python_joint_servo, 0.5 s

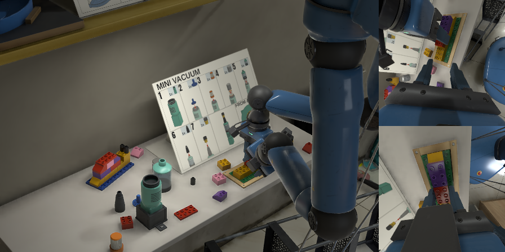R joints -20 -3 98 0 -95 123, 399 -98 43, 0 0 -100, -98 21 0, 36. L joints -40 -24 115 0 -49 118, 350 -8 95, 51 -42 -75, -81 7 -59, 44. Torso joints 716. Base. Camera -319 1255 1132, 49 -68 -54, -80 -60 3
right.servo_j([-0.354, -0.047, 1.703, 0.000, -1.654, 2.139])
right.gripper.move(0.036)
left.servo_j([-0.695, -0.426, 2.013, -0.005, -0.862, 2.056])
left.gripper.move(0.044)
torso.move(0.716)
base.move(0.000, 0.000, 0.000)

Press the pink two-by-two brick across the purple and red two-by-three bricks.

right.servo_j([-0.354, -0.046, 1.699, 0.000, -1.651, 2.138])
right.gripper.move(0.044)
left.servo_j([-0.694, -0.424, 2.011, -0.005, -0.862, 2.055])
